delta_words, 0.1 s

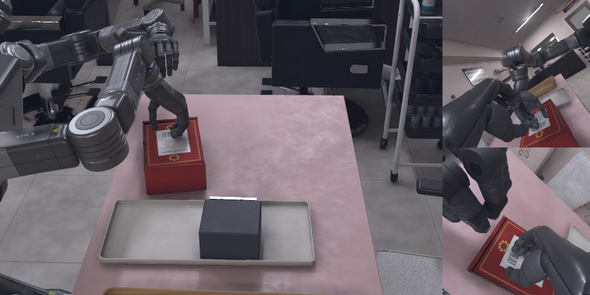R -161 814 1373, -25 97 6, 96 24 11, 30, tips 15 25 125, 21 69 125, 4 69 125, -12 70 122, -27 72 109. L -177 729 1475, 9 67 -74, -9 74 66, 42, tips 15 -18 125, 21 -75 125, 4 -75 125, -12 -76 122, -28 -78 110. Base. Camera 908, -1 54 84, 100 3 0

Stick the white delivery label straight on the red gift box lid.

R down 8 tipaway 0 open 1t500500500i500500500m500500500r500500500l500500500 L near 1 open 1t500500500i500500500m500500500r500500500l500500500 B500500500
